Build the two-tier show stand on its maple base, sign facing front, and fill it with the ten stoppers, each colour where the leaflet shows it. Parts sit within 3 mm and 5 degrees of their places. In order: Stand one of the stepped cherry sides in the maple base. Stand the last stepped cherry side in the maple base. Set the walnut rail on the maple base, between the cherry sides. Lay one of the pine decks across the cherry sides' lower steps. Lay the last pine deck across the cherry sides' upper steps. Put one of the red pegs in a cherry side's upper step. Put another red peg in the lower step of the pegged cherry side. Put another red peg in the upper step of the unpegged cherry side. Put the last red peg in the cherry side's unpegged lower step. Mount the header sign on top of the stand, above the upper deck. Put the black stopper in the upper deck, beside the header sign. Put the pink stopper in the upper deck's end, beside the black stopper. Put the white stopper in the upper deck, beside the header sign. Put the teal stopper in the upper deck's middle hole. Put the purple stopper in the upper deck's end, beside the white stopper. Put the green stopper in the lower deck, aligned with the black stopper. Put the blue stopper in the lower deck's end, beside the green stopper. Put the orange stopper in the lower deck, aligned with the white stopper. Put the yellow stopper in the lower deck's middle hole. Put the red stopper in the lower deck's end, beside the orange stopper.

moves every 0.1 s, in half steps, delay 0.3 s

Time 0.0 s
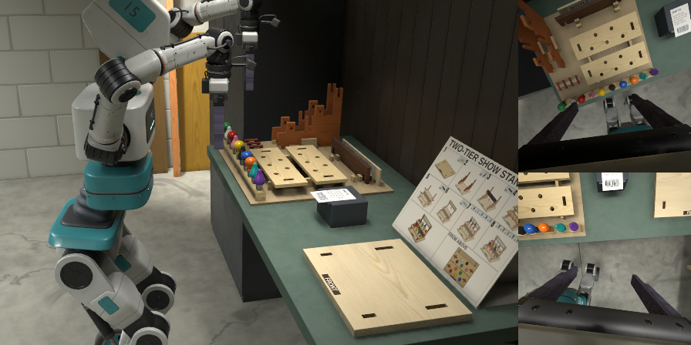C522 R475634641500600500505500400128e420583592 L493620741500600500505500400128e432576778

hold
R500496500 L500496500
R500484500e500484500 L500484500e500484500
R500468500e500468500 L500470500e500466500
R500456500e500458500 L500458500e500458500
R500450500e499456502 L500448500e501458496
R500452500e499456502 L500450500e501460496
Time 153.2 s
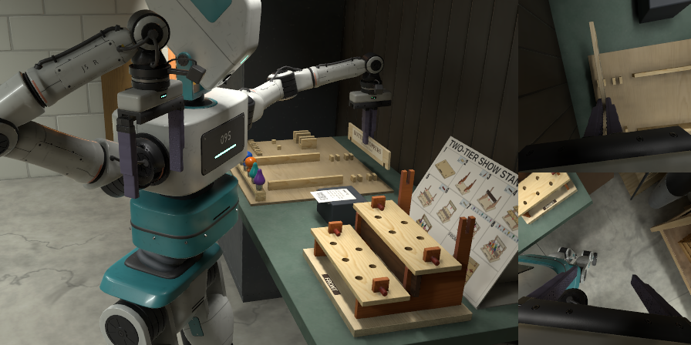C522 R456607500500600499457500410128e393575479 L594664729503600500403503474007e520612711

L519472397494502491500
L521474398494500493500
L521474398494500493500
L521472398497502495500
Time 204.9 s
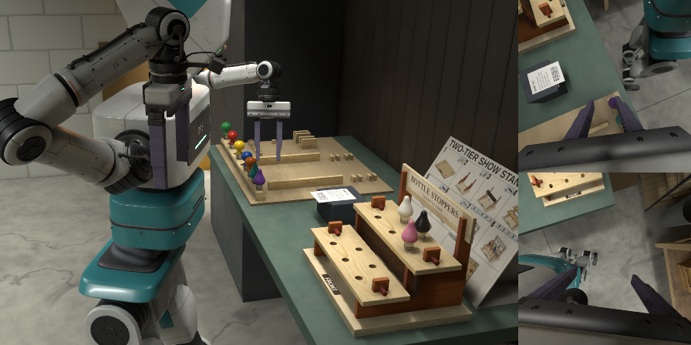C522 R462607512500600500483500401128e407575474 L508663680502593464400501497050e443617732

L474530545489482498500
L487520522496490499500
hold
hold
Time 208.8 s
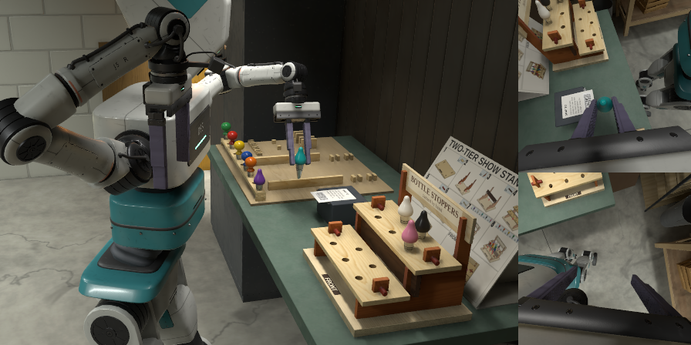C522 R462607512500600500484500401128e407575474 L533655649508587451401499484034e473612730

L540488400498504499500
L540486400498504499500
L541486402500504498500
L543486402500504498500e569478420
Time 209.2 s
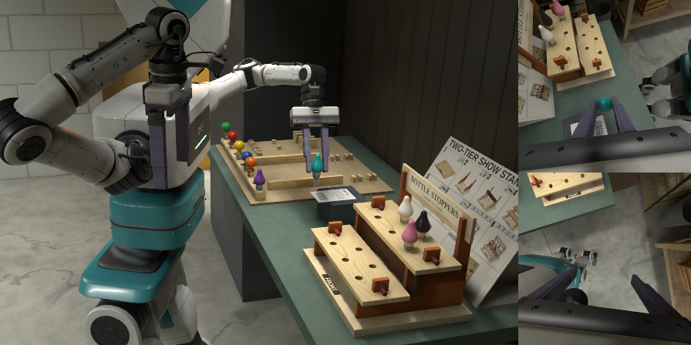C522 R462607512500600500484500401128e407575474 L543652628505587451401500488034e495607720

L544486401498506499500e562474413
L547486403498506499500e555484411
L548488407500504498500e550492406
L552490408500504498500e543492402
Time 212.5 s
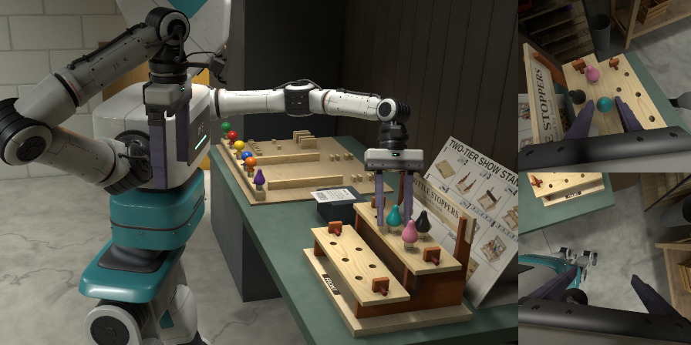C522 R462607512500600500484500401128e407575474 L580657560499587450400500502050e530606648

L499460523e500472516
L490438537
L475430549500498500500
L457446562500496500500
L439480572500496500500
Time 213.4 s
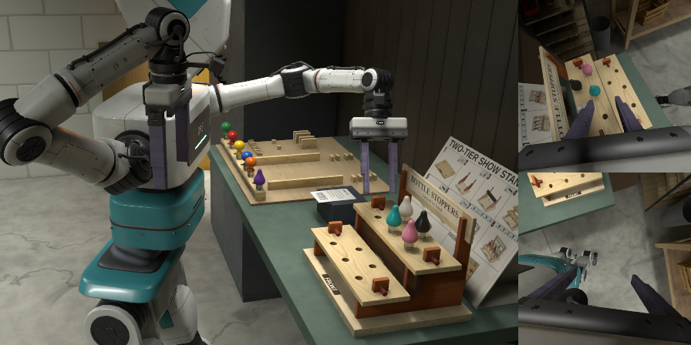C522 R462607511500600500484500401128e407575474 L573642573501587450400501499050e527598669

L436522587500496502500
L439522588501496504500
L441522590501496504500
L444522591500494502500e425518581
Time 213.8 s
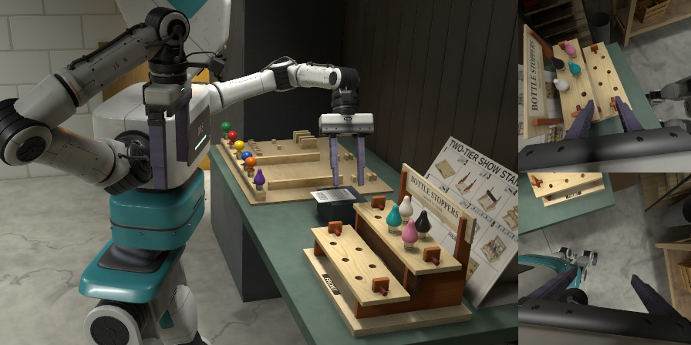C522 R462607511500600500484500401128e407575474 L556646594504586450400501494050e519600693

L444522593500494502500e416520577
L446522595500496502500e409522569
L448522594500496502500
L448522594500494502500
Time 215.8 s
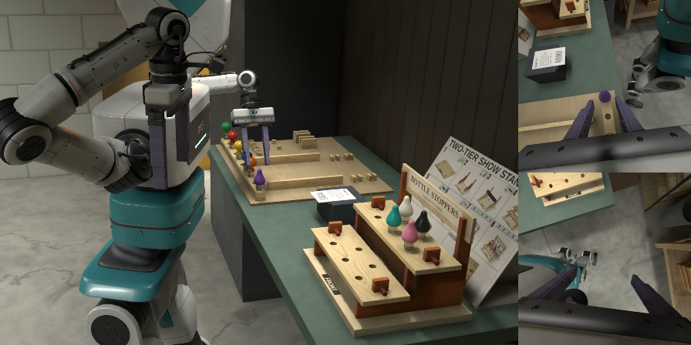C522 R462607512500600500484500401128e407575474 L502669685513586451403500474050e419623725

L503524487
L505536478
L507542476
L505542476
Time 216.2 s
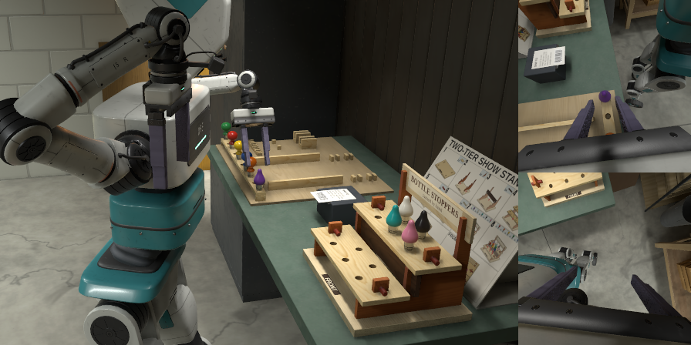C522 R462607512500600500484500401128e407575474 L502670684513587452403500474050e420624725

L505538478e502508501
L505526485e502508501
hold
hold
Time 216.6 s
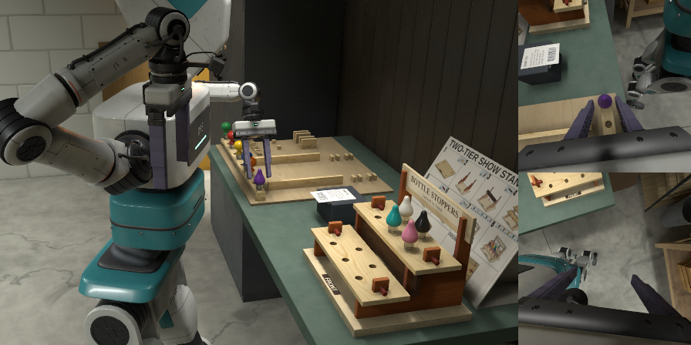C522 R462607511500600500484500401128e407575474 L503678680512587452403500474050e421623725

hold
hold
L500500500500500500460
L500500500500500500460
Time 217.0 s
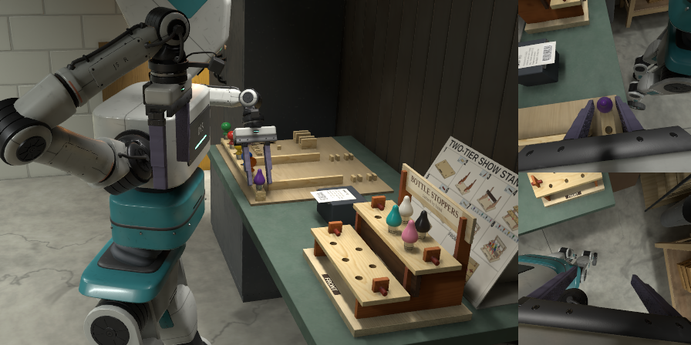C522 R462607512500600500484500401128e407575474 L504682677513587452403500474050e422624726

L500500500500500500460
hold
L500500500500500500460
L500500500500500500490
L500484500500500500490
L500454500500502500490
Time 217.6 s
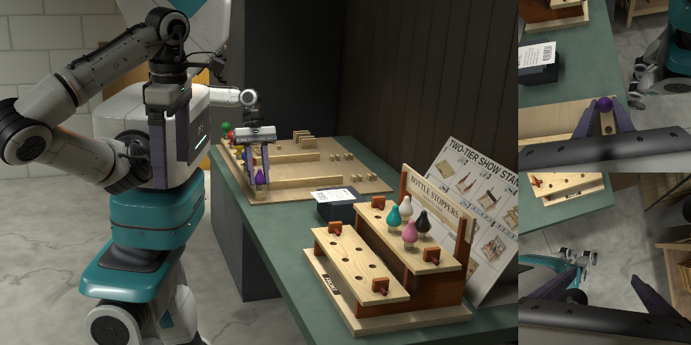C522 R462607512500600500484500401128e407575474 L504682677513587452403500474034e422624726

L512432489500504500500
L530424470
L550434451
L565456435e605482527
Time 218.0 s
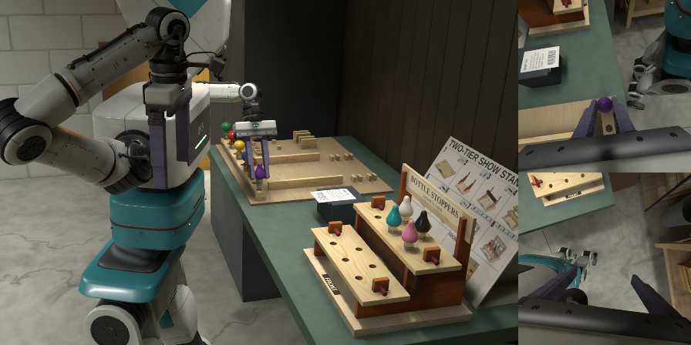C522 R462607512500600500484500401128e407575474 L504675677512587452403500475034e422624726

L573472425e620480519
L574476421e620474511
L569476418
L567476416
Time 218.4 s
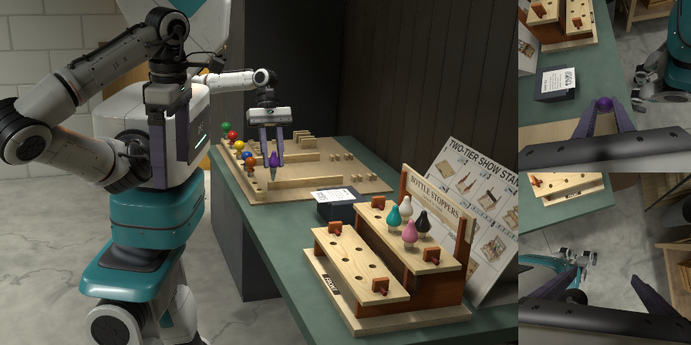C522 R462607512500600500484500401128e407575474 L516663665511587452403499476034e440620731

L566476415
L564476413
L561476412
L559476410e597468450
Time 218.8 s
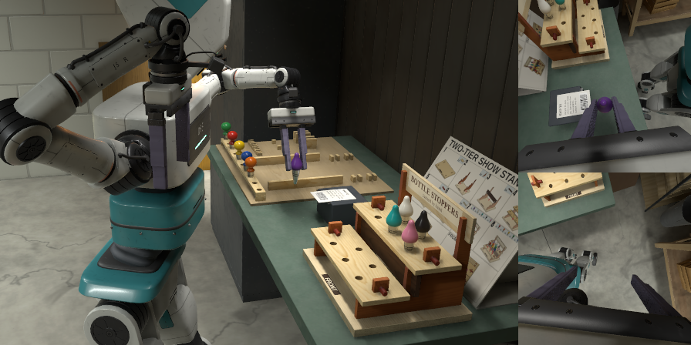C522 R462607512500600500484500401128e407575474 L531658647511587452403499476034e467614731

L559476410
L559476410
L558476408
L558476408
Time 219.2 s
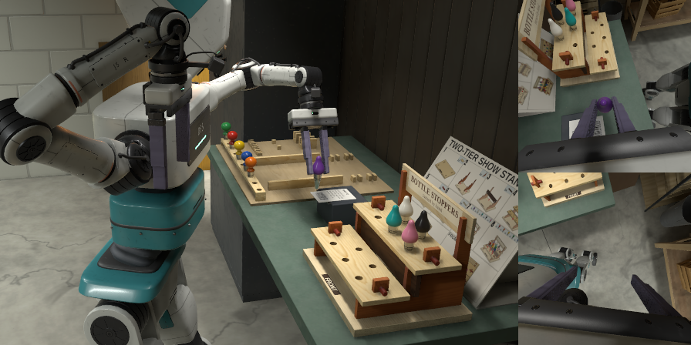C522 R462607512500600500484500401128e407575474 L545652627511587452403499476034e492607722

L559480410
L559486410e556480417
L561492410e551480410
L563498411
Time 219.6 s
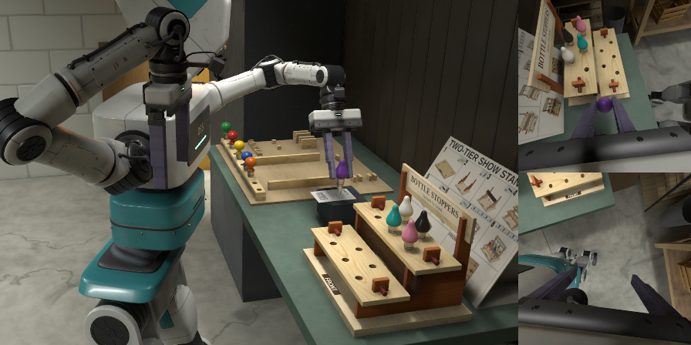C522 R462607512500600500484500401128e407575474 L557647607511587452403499476034e510601705

L557504421
L547512438
L532512464
L518506488
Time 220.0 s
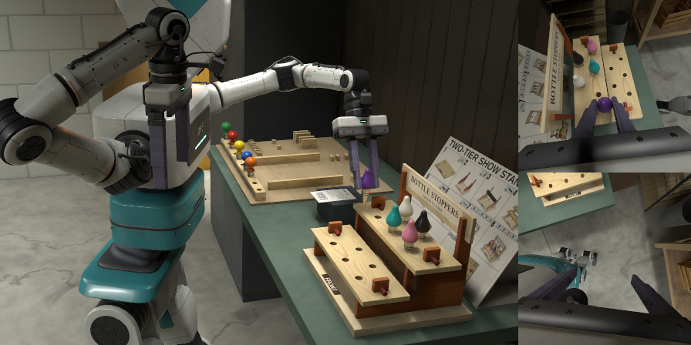C522 R462607511500600500484500401128e407575474 L570646586511587452403499477034e523598685

hold
hold
hold
L500510500
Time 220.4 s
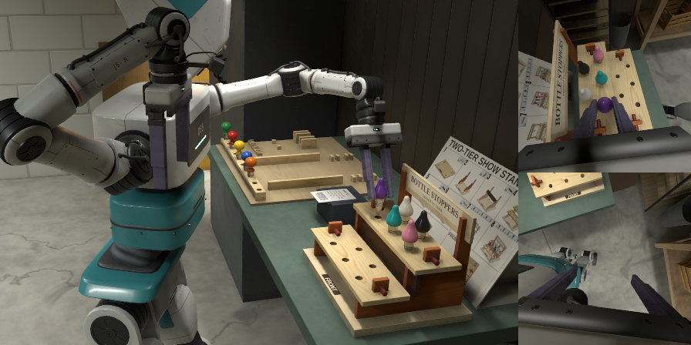C522 R462607511500600500484500401128e407575474 L576648579512587452403500476034e527599674

L500520500
L500526502
L500530502
L500526500
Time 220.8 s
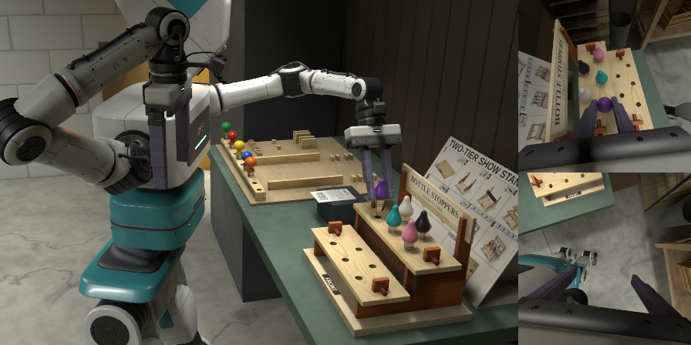C522 R462607511500600500484500401128e407575474 L576649579512587452403500476034e527600674

L500518500e500498500
L500512500e500498500
L500506500
hold
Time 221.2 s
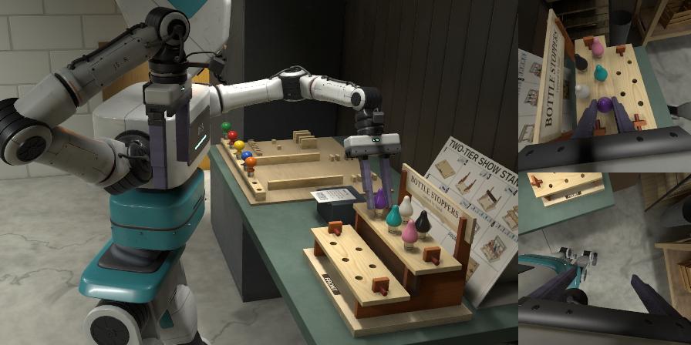C522 R462607512500600500484500401128e407575474 L576655579512587451403500476034e527603675

hold
L500502500500500502516
hold
hold
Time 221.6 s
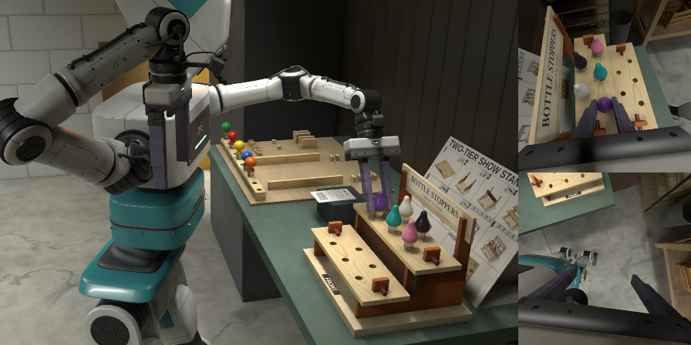C522 R462607512500600500484500401128e407575474 L576656579512587451403500476034e527603675

hold
hold
L500500500
L498488509
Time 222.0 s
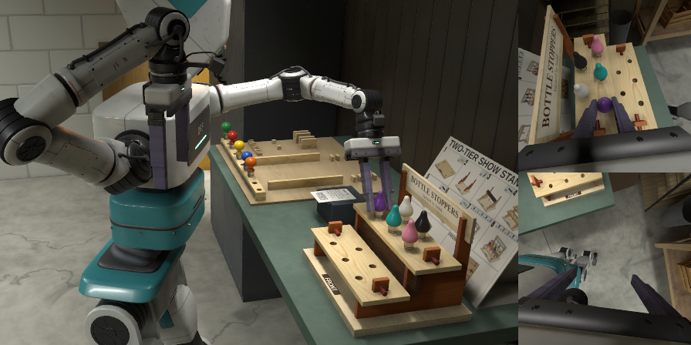C522 R462607512500600500484500401128e407575474 L576656579511587451403499476044e527603675

L495464524
L484452547504500499500
L469460571508500500500
L461478589511500504500e470480565
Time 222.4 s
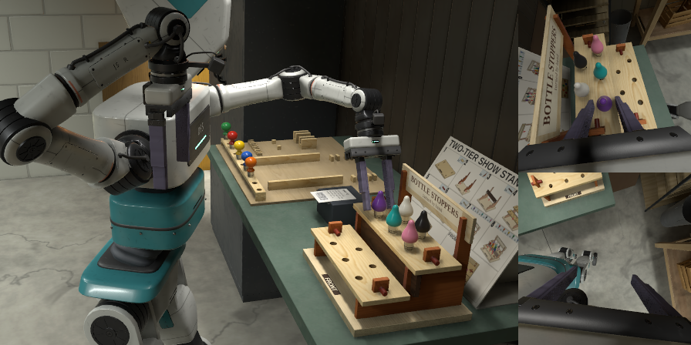C522 R462607511500600500484500401128e407575474 L575655580511587452403499476050e527602676

L459498596512500505500e467490567
L455510597514500505500e463498568
L454512599515500505500e460500565
L454510599515500505500e459504561
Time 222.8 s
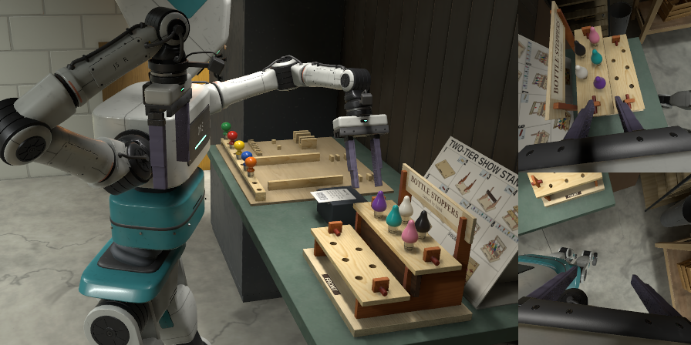C522 R462607512500600500484500401128e407575474 L569647597511590457403500476050e522598687

L456512601515500505500e455504560
L456512601514500505500e452504557
L456512601514500505500
L456512601515500505500
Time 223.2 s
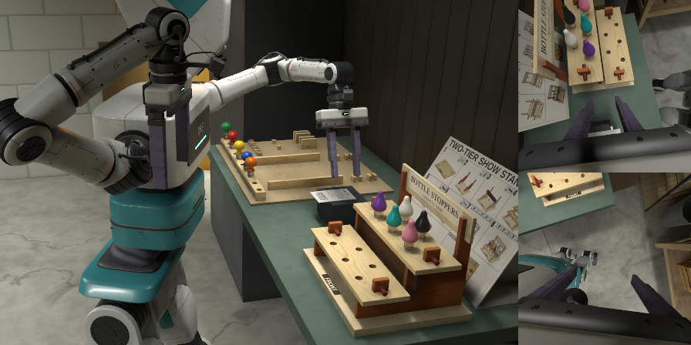C522 R462607511500600500484500401128e407575474 L558649619509594466403500475050e513598702

L456510601515502505500
L456510599516502507500
L456510601516500507500
L458510600515500505500
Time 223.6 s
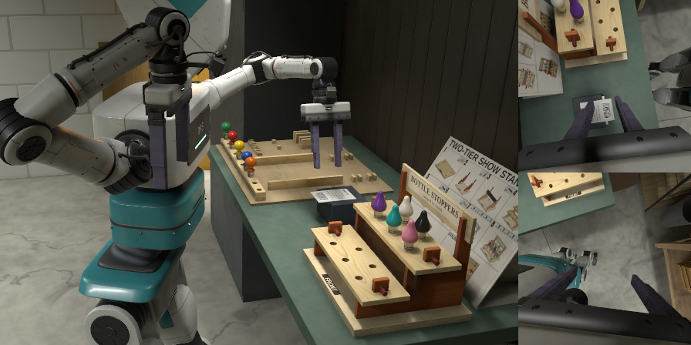C522 R462607512500600500484500401128e407575474 L549652641507597476403501475050e501601715

L458510600515500505500
L456510601515500505500
L456510601515500505500
L456510601515500505500
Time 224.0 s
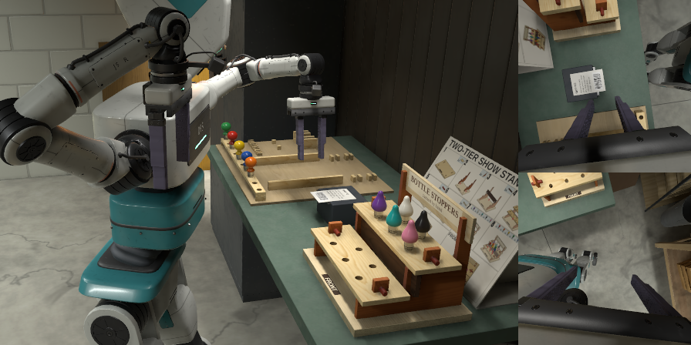C522 R462607512500600500484500401128e407575474 L540654661504599485403500475050e488605724

L456510603515500505500
L456510601515500505500
L456510599515500505500e440528508
L456510599515500505500e440532506
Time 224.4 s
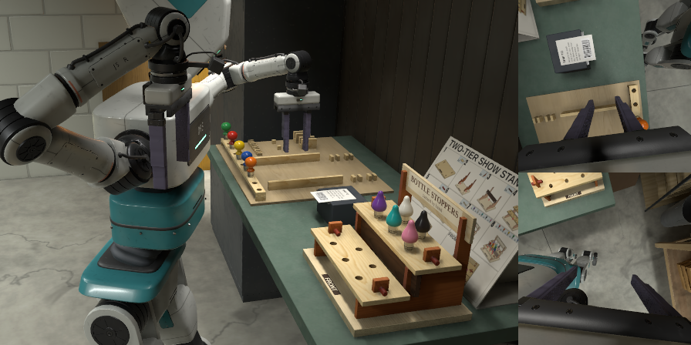C522 R462607512500600500484500401128e407575474 L530656683501600496403500475050e473611730

L456508601514500505500e441524504
L454508601515500505500e437510503
L454510599515500505500e436500499
L454508599515500505500e437490496
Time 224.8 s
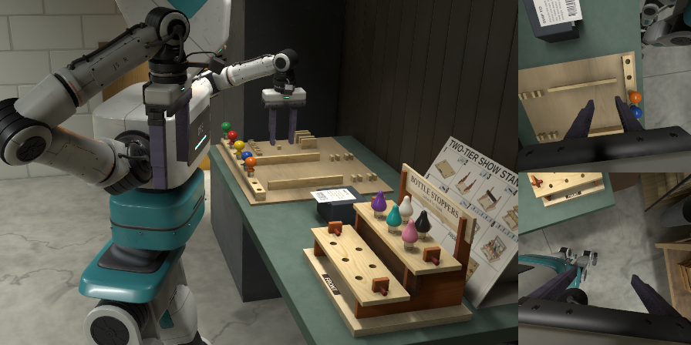C522 R462607512500600500484500401128e407575474 L519658708498600507403500475050e459618732

L453508597515500505500e431474494
Re500498500 L451510598515498505500e432464489
L451508598515498503500e435454485
L451506596515500503500e442452483
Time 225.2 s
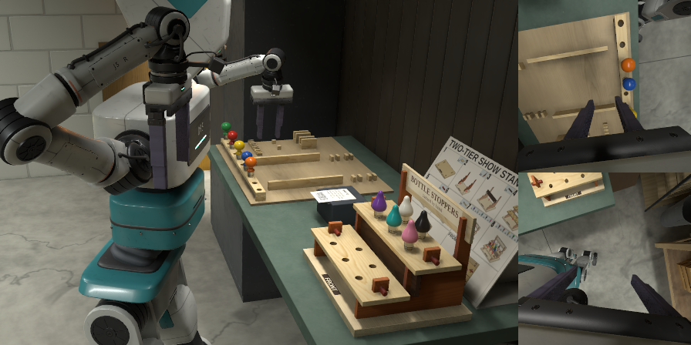C522 R462607512500600500484500401128e407575474 L509660730495598518403500475050e444618732

L451504596515500503500e451466483
L451506596515500503500
L448508594515500503500
L446508595515500503500
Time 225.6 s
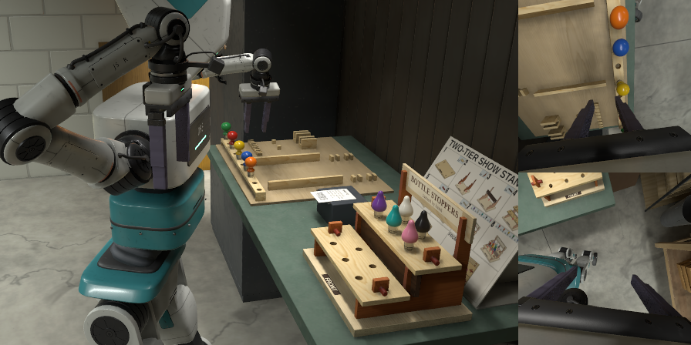C522 R462607512500600500484500401128e407575474 L497662751492596528403500474050e430609729

L446508593515500505500
L445508591515500505500e477498489
L445510591515500503500e477504489
L451512581513500501500e482508492
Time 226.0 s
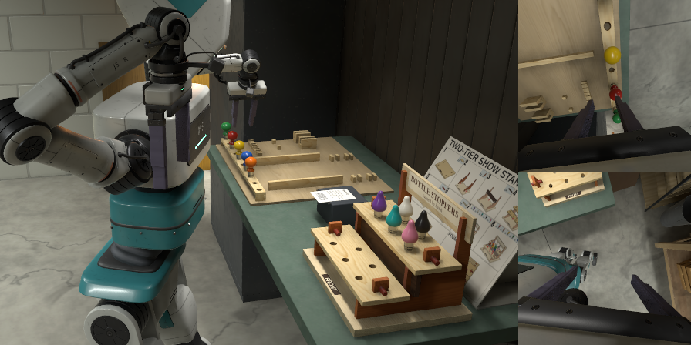C522 R462607512500600500484500401128e407575474 L486663773490592538403500474050e421606726

L463516562509500502500
L478514538506500501500
L492508516
hold
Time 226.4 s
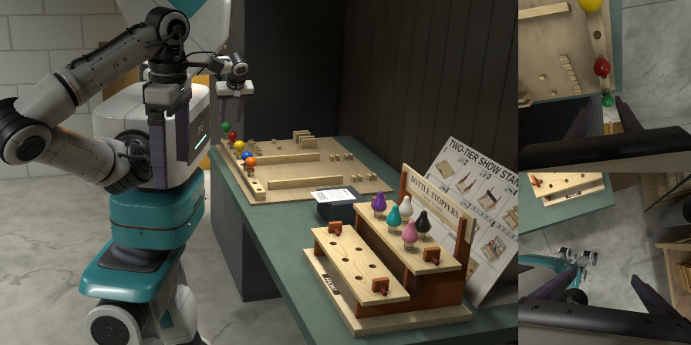C522 R462607512500600500484500401128e407575474 L474666791488588546403500474050e417606724

hold
hold
hold
L498520511
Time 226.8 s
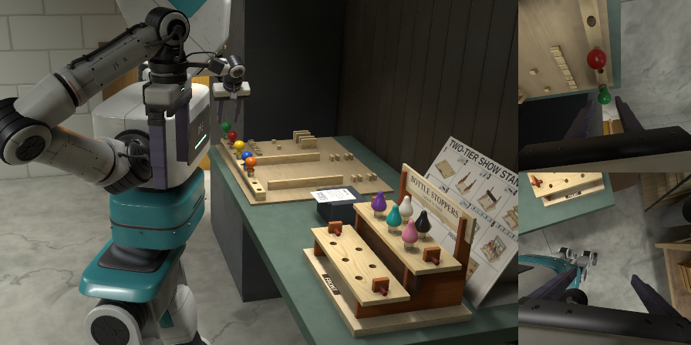C522 R462607511500600500484500401128e407575474 L472667795487587548403500474050e416606723

L494538520
L495544524
L495540522
L497522513
hold
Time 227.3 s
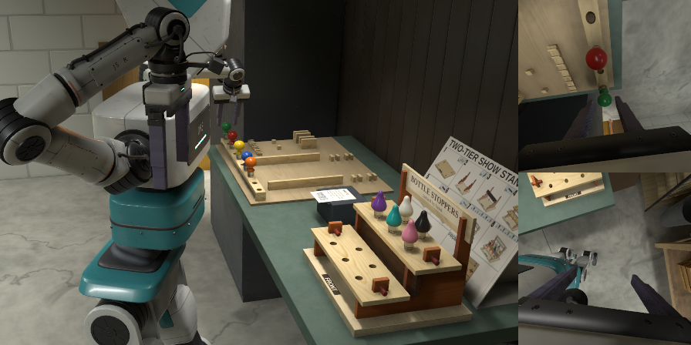C522 R462607511500600500484500401128e407575474 L472672797487587548403500474050e417607724

L500500498
hold
L500500500500500500460
L500500500500500500460
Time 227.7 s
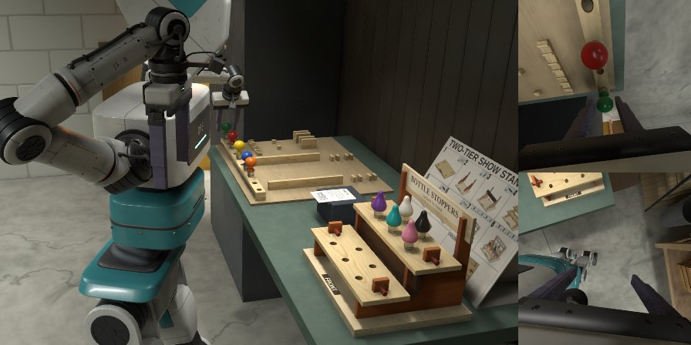C522 R462607512500600500484500401128e407575474 L471677800487587548403500474050e419608725

L500500500500500500460
hold
hold
L500500500500500500490
L500494500500500500490
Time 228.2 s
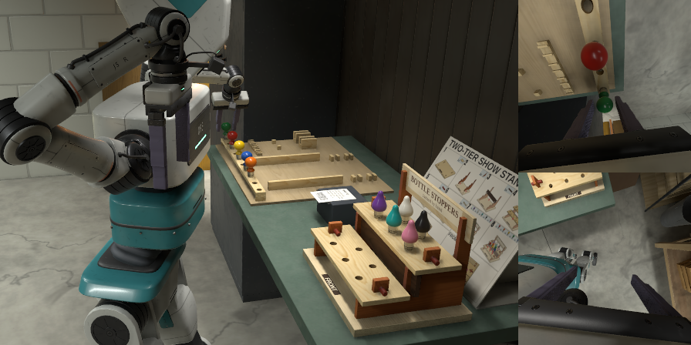C522 R462607512500600500484500401128e407575474 L471677800487587548403500474040e418608725

L500470500500500500490
L503442497e497488497
L518426481500504500500e500486498
L535426465500510500500e502486500
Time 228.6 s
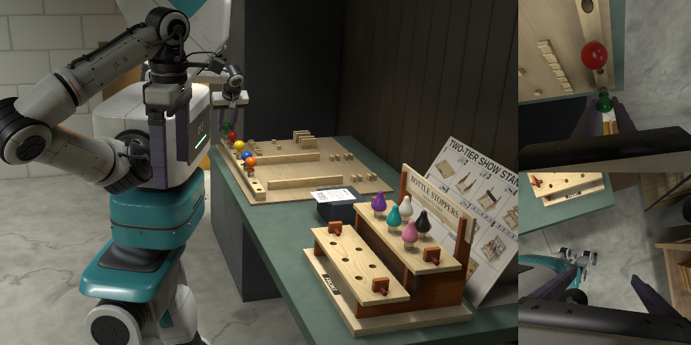C522 R462607512500600500484500401128e407575474 L471676800487587548403500474036e418608725

L553450444498516500500e504490501
L567476429498520499500e509496504
L576488420498522499500e512498505
L575492417495522497500e514502507
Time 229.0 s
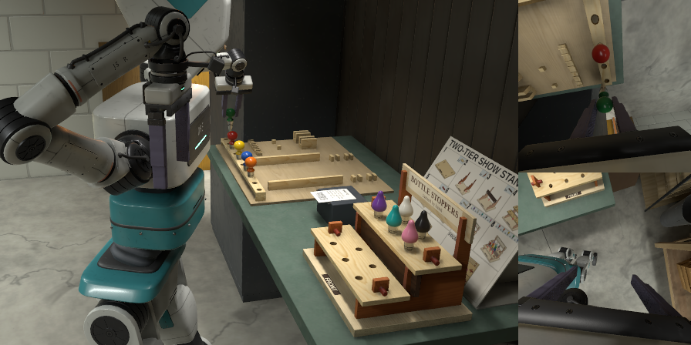C522 R462607512500600500484500401128e407575475 L475662796490587549402501478036e418605724

L572492413495522495500e516508508
L568492414495524495500
L568492412495524495500
L567492410495524495500
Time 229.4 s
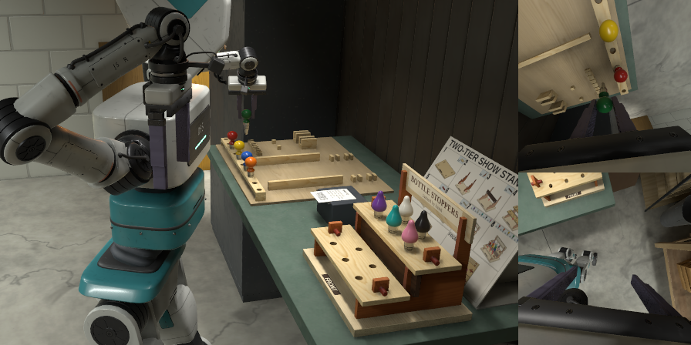C522 R462607512500600500484500401128e407575474 L493658776500588548400502496036e420605725

L565490409495524495500
L560490408495524495500
L558490406495524495500e538512514
L558490404495524495500e544512514
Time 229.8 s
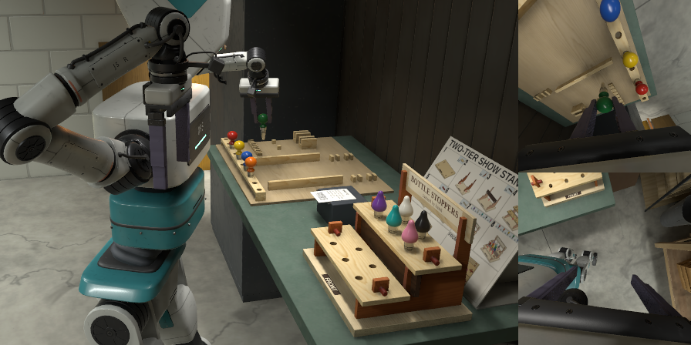C522 R462607512500600500484500401128e407575474 L508656757511589544401506515036e425606727

L555490403495526495500e548512513
L553490401497526495500
L551488402497524495500
L548490400497524495500
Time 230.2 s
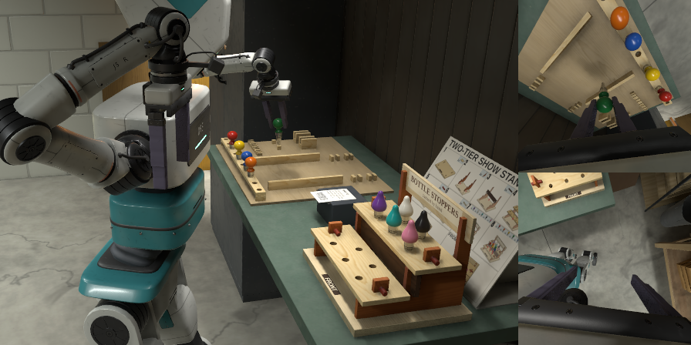C522 R462607512500600500484500401128e407575474 L521653735523590538406510532036e433607730

L546490401497524495500
L544490399499522494500
L542490398499522494500
L541488396499524494500
